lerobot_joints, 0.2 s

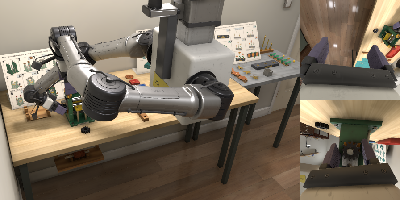R joints 62 48 -99 50 -76 106 -9, 412 -492 79, -77 14 -62, 3 -97 -25, 53. L joints 103 5 -84 93 103 -96 89, 440 -87 463, 0 0 -100, 0 -100 0, 94. Torso joints 627. Base. Camera 613 913 1043, -38 -75 -54, -91 41 7
{"right_j1.pos": 61.6, "right_j2.pos": 48.2, "right_j3.pos": -98.7, "right_j4.pos": 50.0, "right_j5.pos": -75.7, "right_j6.pos": 105.8, "right_j7.pos": -8.8, "right_grip.pos": 56, "left_j1.pos": 103.1, "left_j2.pos": 4.9, "left_j3.pos": -84.1, "left_j4.pos": 92.7, "left_j5.pos": 103.5, "left_j6.pos": -96.3, "left_j7.pos": 89.3, "left_grip.pos": 100, "t1.pos": 627.0, "forward.pos": 0.0, "left.pos": 0.0, "turn_left.pos": 0.0}

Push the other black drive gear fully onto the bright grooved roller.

{"right_j1.pos": 63.6, "right_j2.pos": 49.9, "right_j3.pos": -97.4, "right_j4.pos": 51.5, "right_j5.pos": -74.7, "right_j6.pos": 106.2, "right_j7.pos": -5.9, "right_grip.pos": 56, "left_j1.pos": 103.1, "left_j2.pos": 4.8, "left_j3.pos": -84.1, "left_j4.pos": 92.7, "left_j5.pos": 103.5, "left_j6.pos": -96.2, "left_j7.pos": 89.3, "left_grip.pos": 100, "t1.pos": 627.1, "forward.pos": 0.0, "left.pos": 0.0, "turn_left.pos": 0.0}
